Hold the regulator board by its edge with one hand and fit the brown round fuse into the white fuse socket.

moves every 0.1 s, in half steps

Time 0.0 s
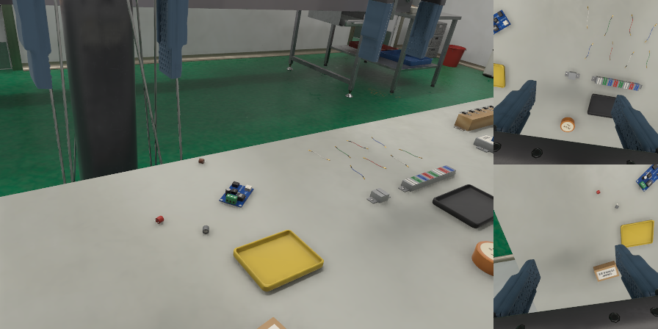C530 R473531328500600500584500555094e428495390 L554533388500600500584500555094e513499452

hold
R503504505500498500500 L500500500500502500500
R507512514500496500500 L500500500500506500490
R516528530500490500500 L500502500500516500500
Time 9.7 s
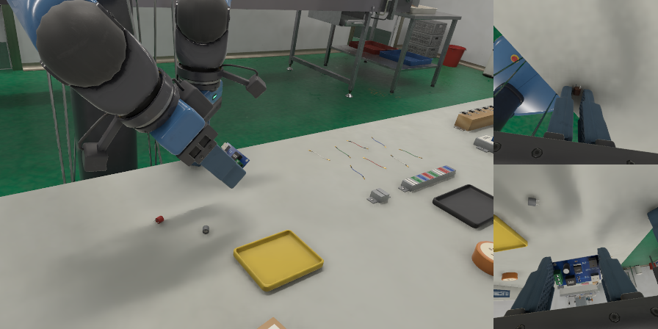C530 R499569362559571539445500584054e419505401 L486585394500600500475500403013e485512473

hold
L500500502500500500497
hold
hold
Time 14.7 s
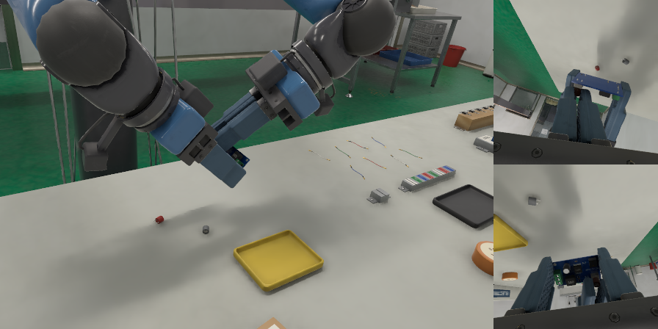C530 R499569362559571539445500584054e419505401 L495561365428568485537519409008e507497444

hold
L502502500
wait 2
L500498500
hold
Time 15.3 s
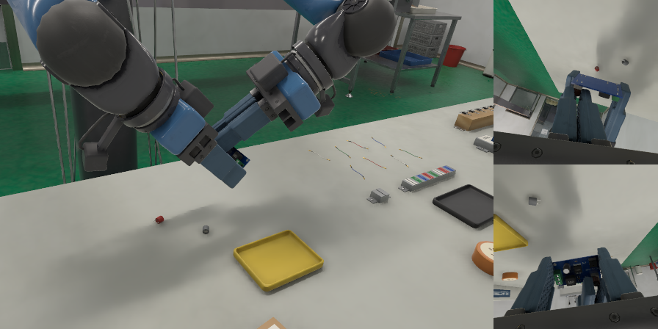C530 R499569362559571539445500584054e419505401 L495561365428568485537519409008e507496444

L500500502
L502504502
L505506503
L507506504
L507508506
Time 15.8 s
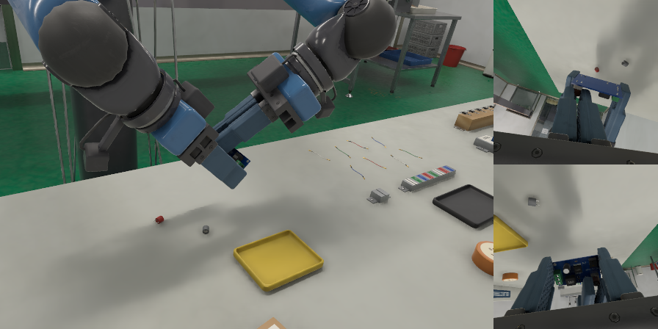C530 R499569362559571538446500584054e419505401 L495562366428568485537519409008e507496444

L509510506
hold
hold
L504504503
L502500500
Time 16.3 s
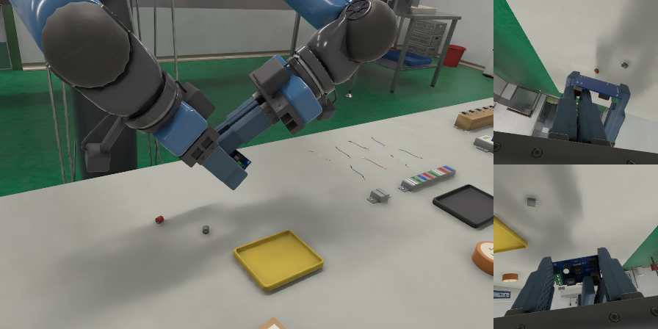C530 R499570362559571538446500584054e419505402 L496562366427567484537519409008e507496444

L498498500
L496496497
hold
L500498500
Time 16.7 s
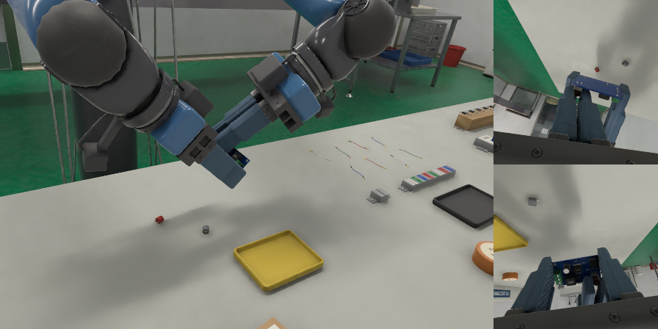C530 R499569362559571538445500584054e419505401 L495562366428568485537519409008e507496444

hold
hold
L500500500
L498498500
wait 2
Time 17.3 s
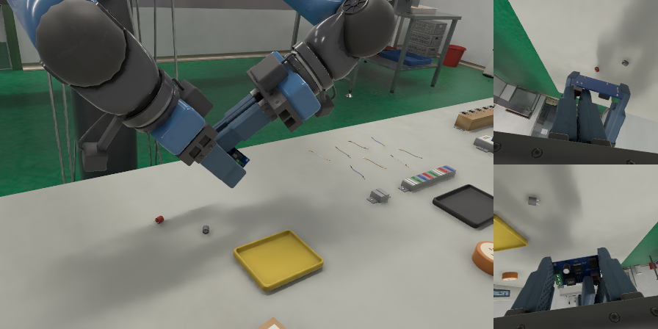C530 R499569362559571539445500584054e419505401 L495561366428568485537519409008e507497444

hold
L500500500500500500511
hold
hold
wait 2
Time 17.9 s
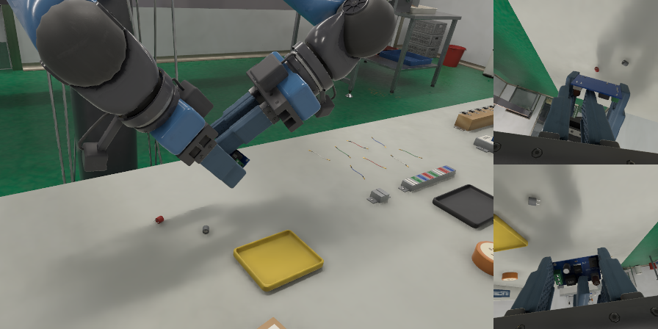C530 R499569362559571539445500584054e419505401 L495561365428568485537519409019e507496444

hold
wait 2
L504494501
L510490502
L517484506
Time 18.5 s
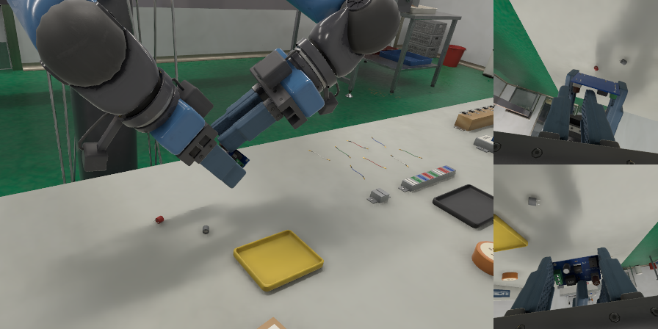C530 R499569362559571539445500584054e419505401 L496560366428568485537519409019e507497444

L525478509500500498504
L538476514501500494500
L552480523502500490511
R500502502501502504500 L566486534503500484500
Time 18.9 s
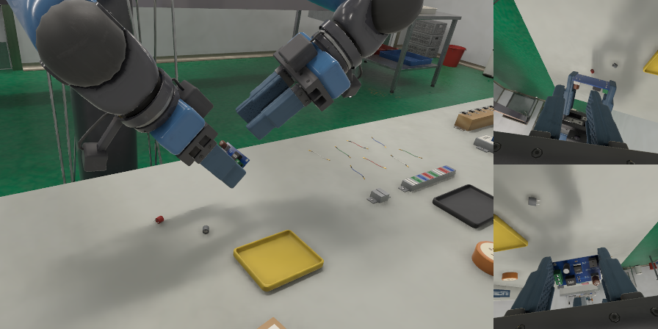C530 R499569362559571539445500584054e419505401 L506555370432572485538517409030e509498447

R501504504500506508500 L575490544504500478507
R503506507501512516500 L572494546504500478500
R504508511503516523500 L565496540504500480500
R504510511503520527500 L547498530503502484500
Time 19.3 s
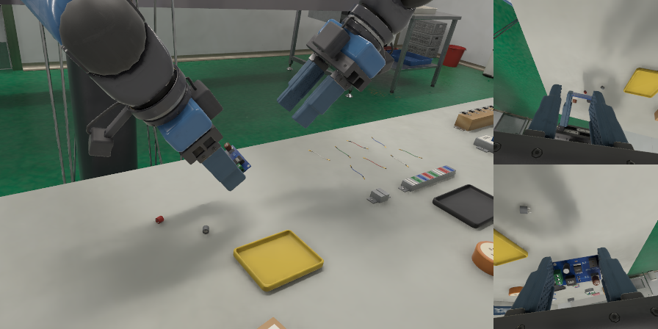C530 R499571363552578534455491589054e420505403 L521554379444582488541514410037e511501453

R504512511500522529500 L527498516502502490500
R502512511500524529500 L511498506
R502512511501524527500
R503512513499524526500 L500500500
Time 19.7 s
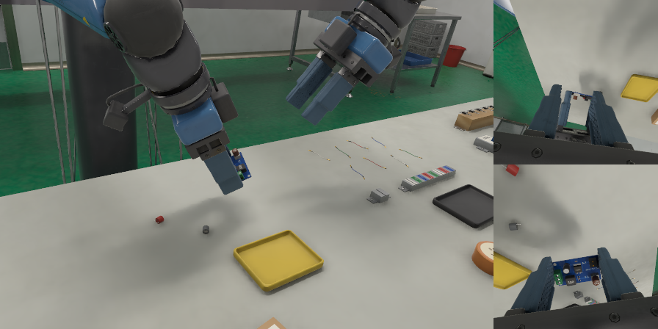C530 R500573365541587527472485595054e422506407 L524554381447584488541514410037e511501454

R503510513499524526500
R501510513497526526500
R502510511497526526500
R504510511495526525500
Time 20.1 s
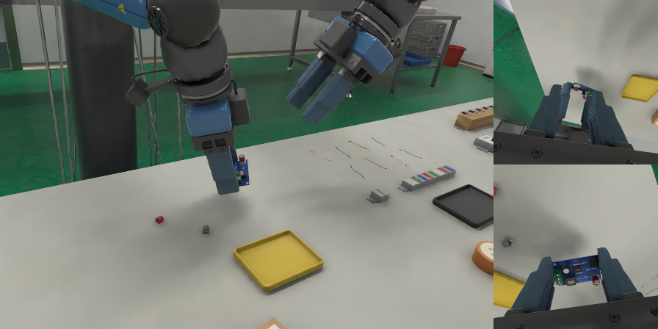C530 R500576368527595518494483598054e425506409 L524554381447584489541514410037e511501454

R504510511493526525500
R502510511493528523500
R502508511494528521500
R502508511492526521500
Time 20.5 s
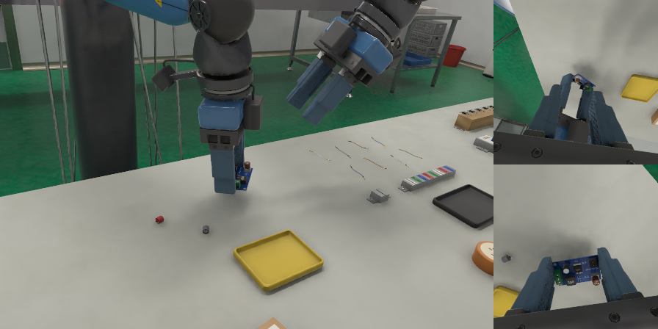C530 R501578371511599507520491598054e429504411 L524554381447584489541514410037e511501454

R502512511490526520500
R502518509490522516500
R501524506494514511500
R502526502497506505500
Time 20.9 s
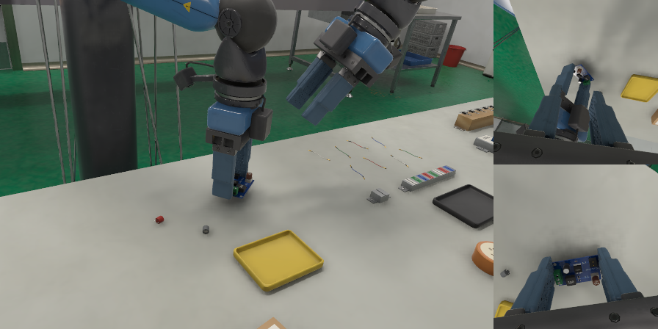C530 R501583372500600500534500594054e434502411 L524554381447584489541514410037e511501454

R500524500
R498516502
R500506500
R500500500500502500500
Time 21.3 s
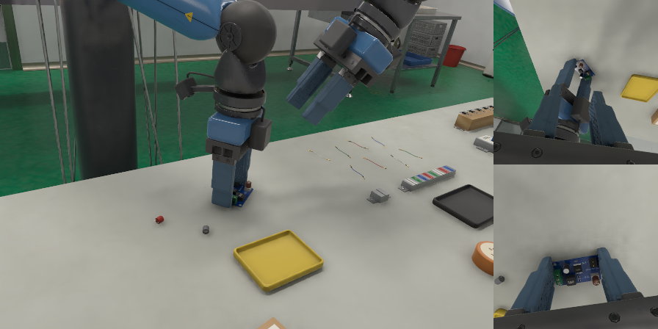C530 R501586372500600500534500594054e436501411 L524554381447584489541514410037e511501454

hold
R500500500500500500500
hold
R500500500500500500521
hold
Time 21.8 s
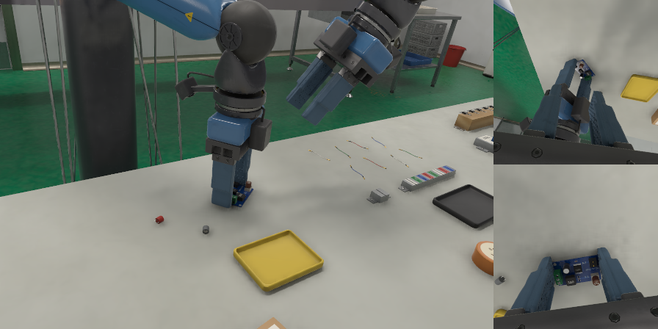C530 R501586372500600500535500594054e436501411 L524554381447584489541514410037e511501454

hold
hold
hold
hold
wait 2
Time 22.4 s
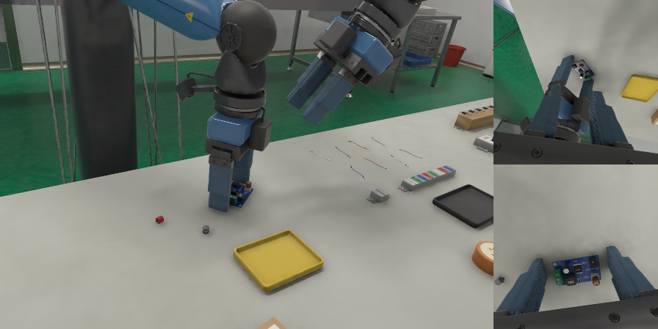C530 R501586372500600500535500594075e436501410 L524554381447584489541514410037e511501454

R500490500
R500480500
R500464502
R500448502
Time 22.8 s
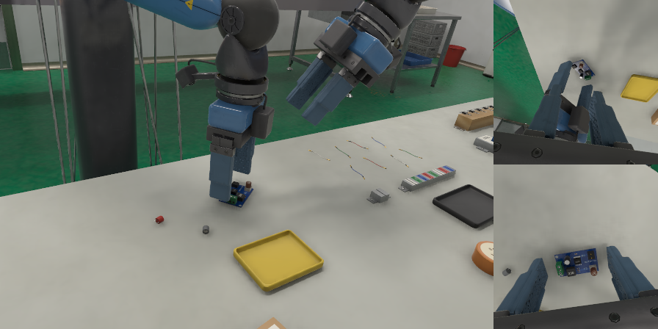C530 R501580372500600500535500594075e435502411 L524554381447584489541514410037e511501454

R498440502
R498442500
R500458500
R500476500
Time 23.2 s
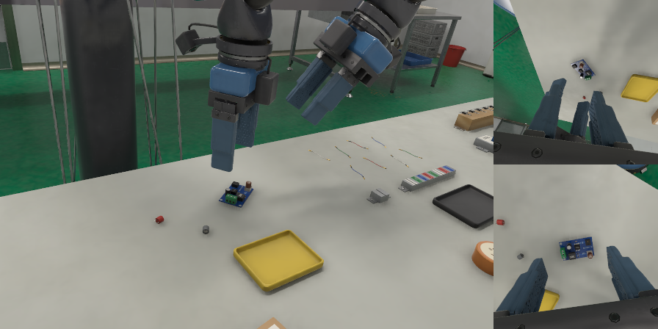C530 R501569372500600500535500594075e433503413 L524554381447584489541514410037e511501454

R500490500
hold
hold
hold
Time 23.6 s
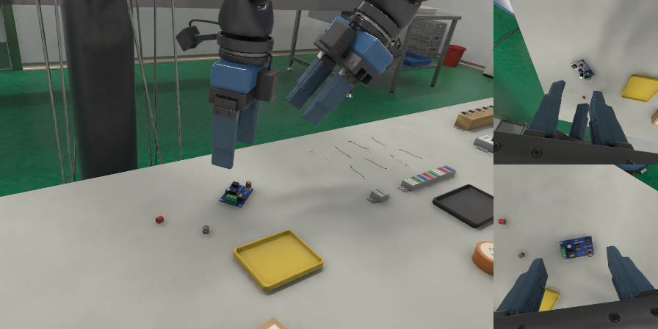C530 R501568372500600500535500594075e433503413 L524554381447584489541514410037e511501454

hold
hold
hold
hold
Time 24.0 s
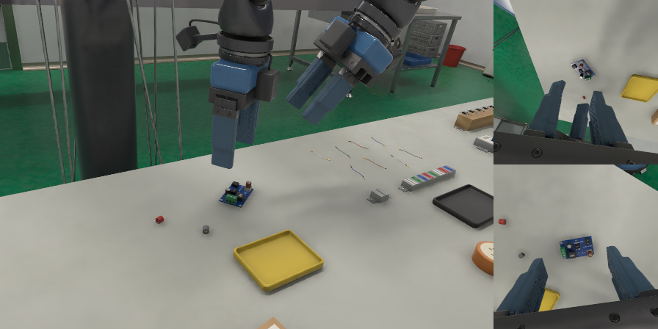C530 R501568372500600500535500594075e433503413 L524554381447584489541514410037e511501454

hold
hold
hold
hold
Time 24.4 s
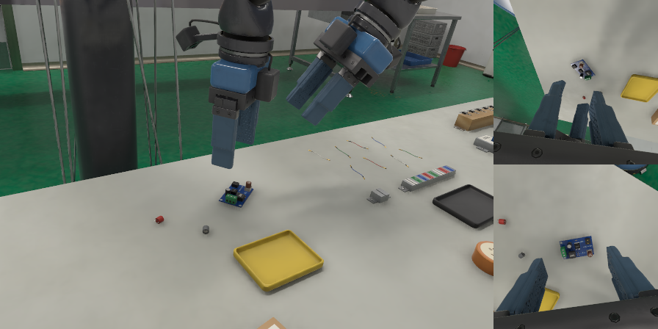C530 R501568372500600500535500594075e433503413 L524554381447584489541514410037e511501454

done
